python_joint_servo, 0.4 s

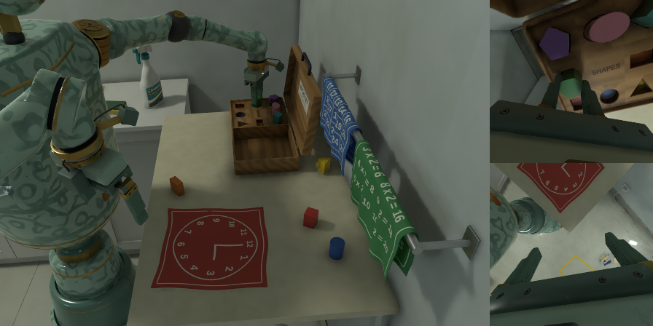R joints 120 68 -90 134 150 -110 33, 320 -236 351, 6 17 -98, 94 -34 0, 110. L joints 76 69 -97 46 127 -82 -18, 408 661 75, -1 -1 -100, -27 -96 2, 33. Torso joints 400. Base. Camera 642 -684 805, -17 78 -60, 98 19 -4
right.servo_j([2.093, 1.191, -1.568, 2.333, 2.614, -1.920, 0.583])
right.gripper.move(0.110)
left.servo_j([1.331, 1.205, -1.697, 0.800, 2.212, -1.428, -0.310])
left.gripper.move(0.033)
torso.move(0.400)
base.move(0.000, 0.000, 0.000)

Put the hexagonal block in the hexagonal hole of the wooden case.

left.servo_j([1.321, 1.198, -1.696, 0.790, 2.213, -1.420, -0.318])
left.gripper.move(0.027)
